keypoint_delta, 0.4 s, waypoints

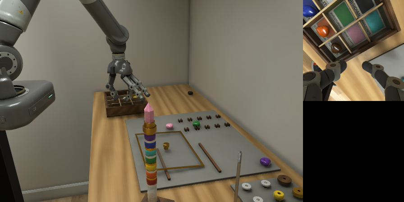R -159 385 1122, -1 100 -5, 92 -1 -39, 32, tips 0 -27 175, 30 126 156, 0 29 179, -30 126 156. Base. Camera 486, -1 35 94, 100 3 0

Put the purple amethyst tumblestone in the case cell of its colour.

R599497414509500465508499511t500498500i500500500m500498499r500500500 B500500500
